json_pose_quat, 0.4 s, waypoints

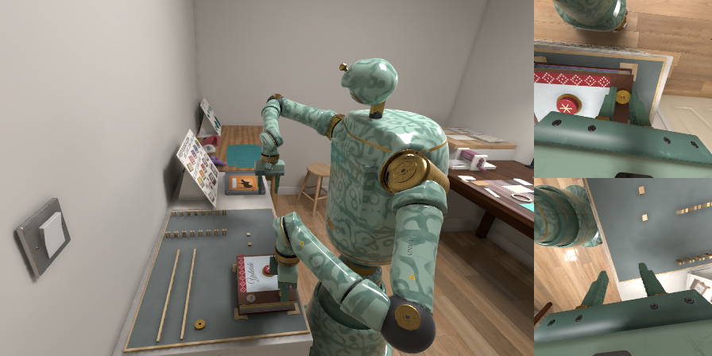R 357 -173 971, 1 0 -100, 100 1 1, 54. L 360 238 866, -1 0 -100, 14 99 0, 23. Base. Camera 504 763 1462, -13 -90 -42, -99 13 5
{"right": {"position": [0.357, -0.173, 0.971], "rotation": [0.002, 0.705, 0.709, 0.002], "gripper": 0.054}, "left": {"position": [0.360, 0.238, 0.866], "rotation": [0.004, -0.069, -0.998, -0.002], "gripper": 0.023}, "base": [0.000, 0.000, 0.000]}

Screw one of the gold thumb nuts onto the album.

{"right": {"position": [0.358, -0.173, 0.971]}, "left": {"position": [0.363, 0.237, 0.866], "rotation": [0.002, -0.520, -0.854, 0.001], "gripper": 0.000}, "base": [0.000, 0.000, -0.001]}
